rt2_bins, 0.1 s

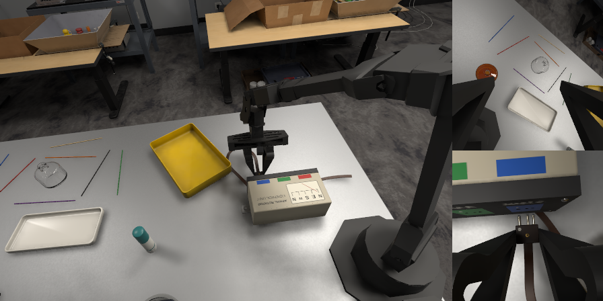R 312 -248 47, -36 1 -93, 1 100 1, 21. L 220 473 317, 61 -6 -79, 41 -83 38, 66. Camera -73 -157 568, 67 -2 -74, -10 -99 -7

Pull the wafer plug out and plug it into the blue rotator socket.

0 127 128 128 128 128 128 213 128 128 128 128 128 128 0
